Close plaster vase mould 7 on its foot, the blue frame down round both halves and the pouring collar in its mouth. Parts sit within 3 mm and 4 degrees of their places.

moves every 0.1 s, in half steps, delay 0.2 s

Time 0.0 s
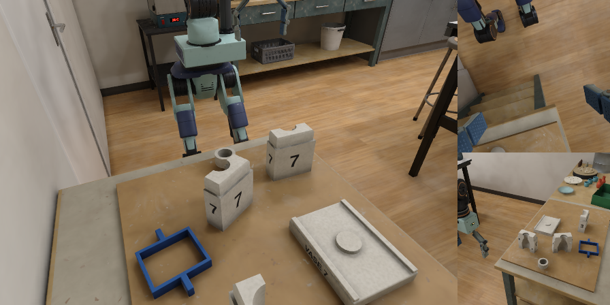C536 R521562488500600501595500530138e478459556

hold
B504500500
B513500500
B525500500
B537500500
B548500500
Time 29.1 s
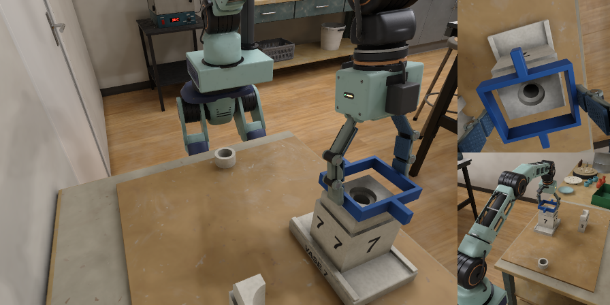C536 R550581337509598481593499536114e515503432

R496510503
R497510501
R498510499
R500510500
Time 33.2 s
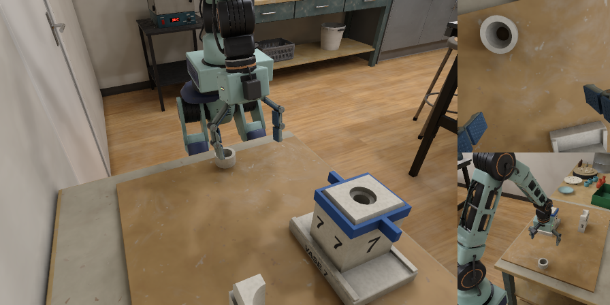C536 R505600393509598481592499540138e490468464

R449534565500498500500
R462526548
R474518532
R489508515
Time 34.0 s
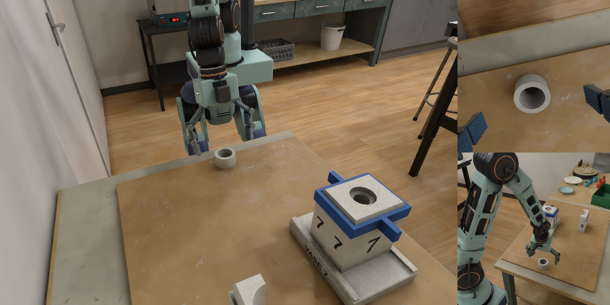C536 R492609411510598482591499541138e482466469

R498514499502500501460
R498526499502500501460
R498532499500500500460
R497528501500500500460
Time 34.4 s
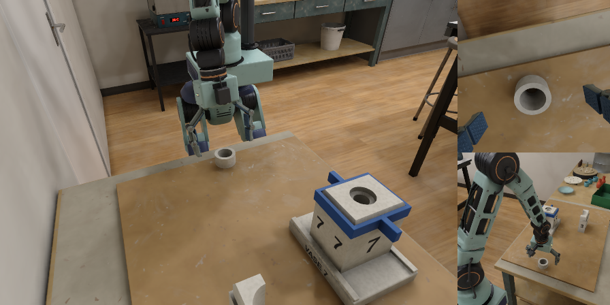C536 R491611410509598482591499541133e482467467

R497518501500500500469
hold
hold
hold
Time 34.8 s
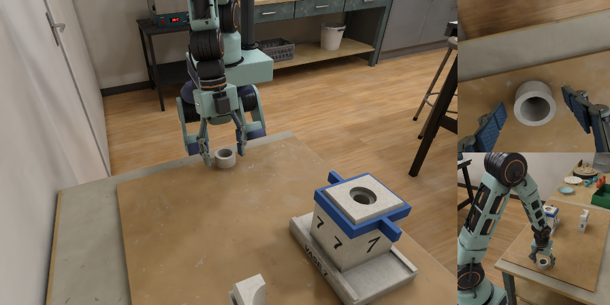C536 R491616410509598483591499541085e480470462

R500500500500500500460
R500500500500500500460
R500500500500500500464
hold
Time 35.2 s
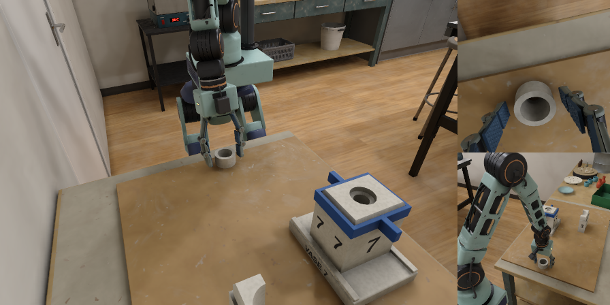C536 R491616410509598482591499541074e480470462

hold
hold
R501490498
R504474495
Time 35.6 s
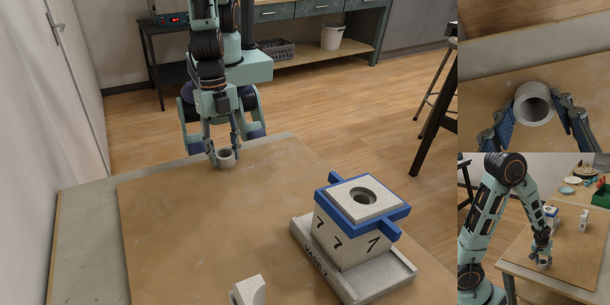C536 R491616410509598482591499541053e480470462

R513454486
R526436468
R538426452
R550430442
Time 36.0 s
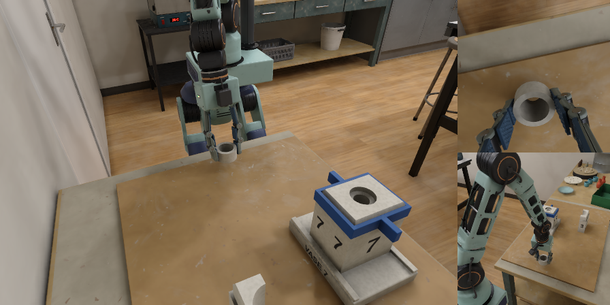C536 R493609408509598482591499541053e482467466

R556436434
R559442428
R559446428
R559452426
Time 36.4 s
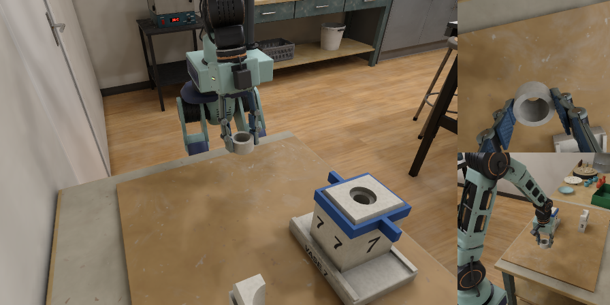C536 R504594394509598483591499541053e489465470

R560452425
R562456425
R563456424
R563458424
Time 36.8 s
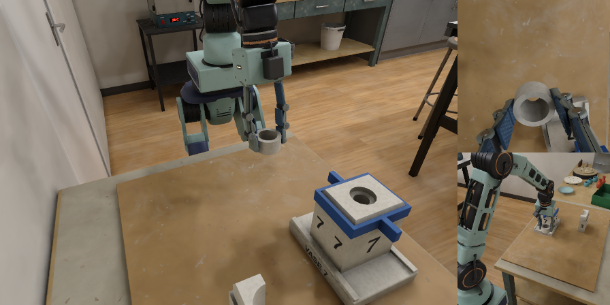C536 R517583378509598483591499541053e493468464

R564460422
R565464420
R563470419
R565472418
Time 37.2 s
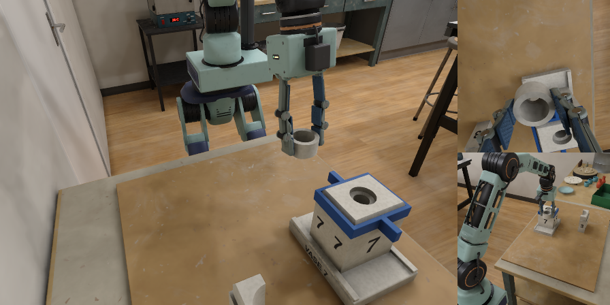C536 R531574361509598483591499542053e499475453

R564486422
R559504426
R545522444
R524530467
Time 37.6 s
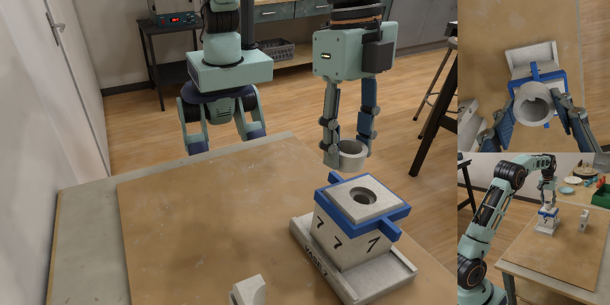C536 R545570344509598484591499542053e508490439

R509522486
R502508496
hold
hold
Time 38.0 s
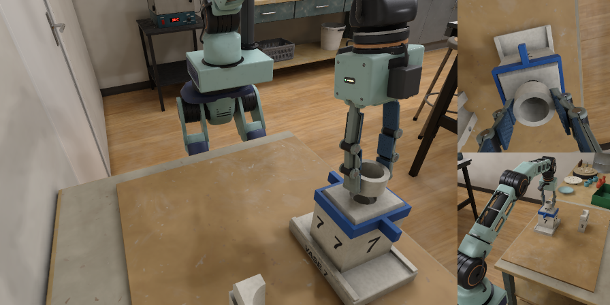C536 R549576338509598483591499542053e513501432

hold
R500500500
R500504500
R501508498
R499510497
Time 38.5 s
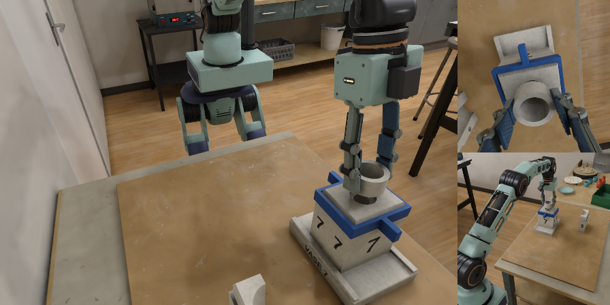C536 R549576338509598483591499542053e512501432

R499510497497500501500
R500510500
R502508501
R500510500
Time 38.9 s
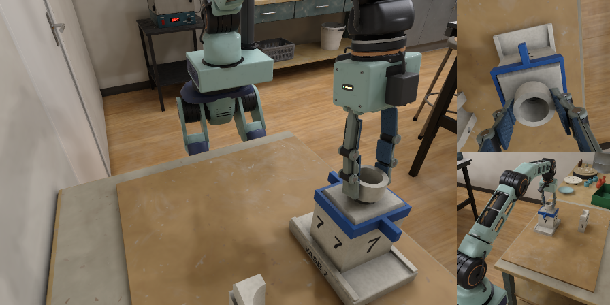C536 R549578338509598482591499542053e513501432

R500510500
R500510500
R500510500
hold
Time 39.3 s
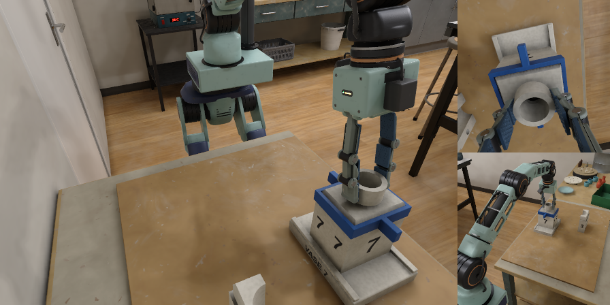C536 R549580338509598481591500542053e513501432

hold
R500500500500500500540
R500498500500500500540
R500498500500500500540
R499494502500500500540
R498484504500500500540
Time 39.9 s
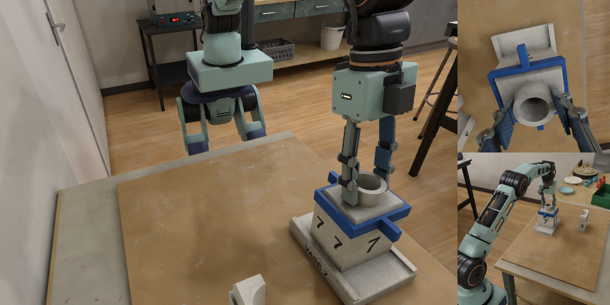C536 R549581338509598482591499542053e513502432

R497468505500500500540
R495444511500500500540
R492424516500500500540
R491412518501500498540
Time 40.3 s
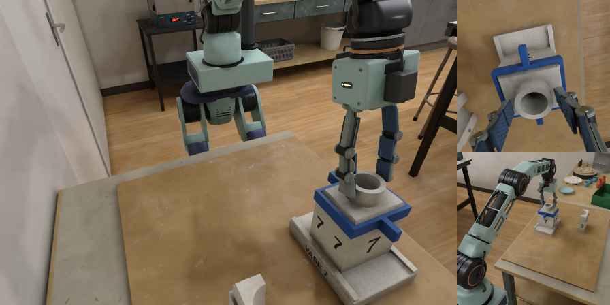C536 R549576339509598482591499542072e512500433

R494416517503500499540
R494436513502500501531
R498460510
R498482504
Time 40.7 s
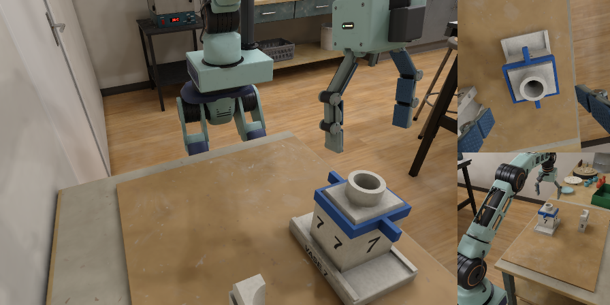C536 R547558342510598482591499542128e511494437

hold
hold
hold
hold
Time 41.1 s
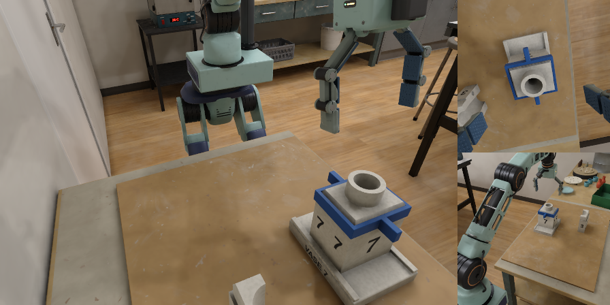C536 R547554343510598482591499542138e511493438

hold
hold
hold
hold
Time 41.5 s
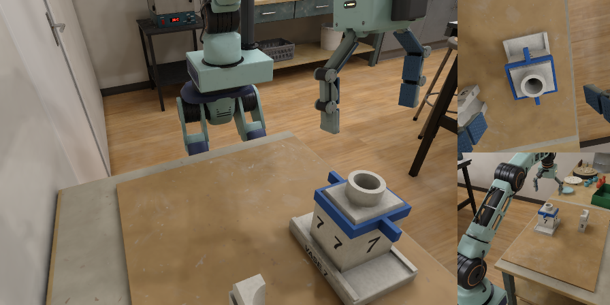C536 R547554343509598482591499542138e511493438

hold
hold
hold
hold
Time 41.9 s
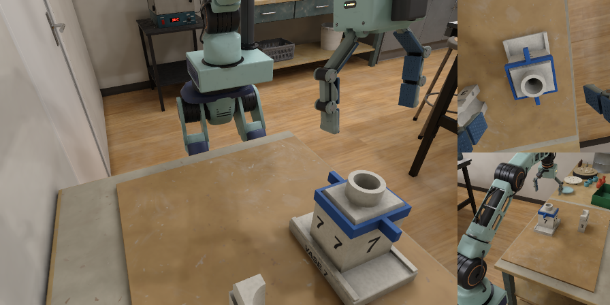C536 R547554343509598482591499542138e511493438

done
